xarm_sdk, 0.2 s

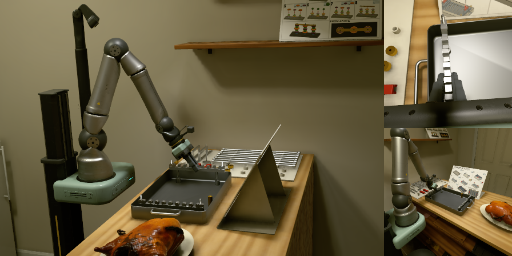R 453 110 72, 59 2 -81, 3 -100 0, 12. Base. Camera 1052 -1711 690, -31 92 -23, 95 31 -4
arm.set_servo_cartesian([453.4, 110.0, 72.2, -179.9, -36.4, 1.5])
arm.set_gripper_position(91)
base.move(0.0, 0.0, 0.0)

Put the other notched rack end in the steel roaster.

arm.set_servo_cartesian([454.9, 109.0, 66.3, -179.9, -36.4, 1.5])
arm.set_gripper_position(0)
